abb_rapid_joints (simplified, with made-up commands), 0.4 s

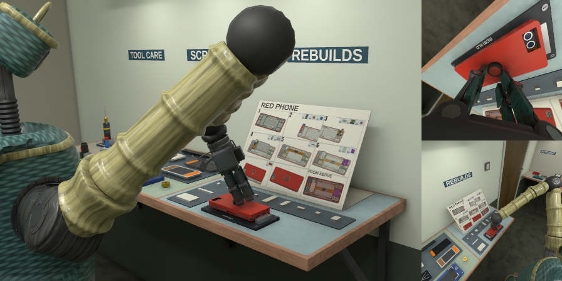R joints 146 37 45 131 -80 -73 122, 585 -187 61, 27 -28 -92, 71 71 -1, 29. Torso joints 443. Camera -222 -1063 494, 61 76 -23, 77 -63 -4
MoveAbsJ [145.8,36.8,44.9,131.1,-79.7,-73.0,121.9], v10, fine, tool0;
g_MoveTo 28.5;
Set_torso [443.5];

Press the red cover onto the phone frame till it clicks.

MoveAbsJ [145.5,36.8,44.5,131.4,-80.4,-72.4,121.9], v20, fine, tool0;
g_MoveTo 22.2;
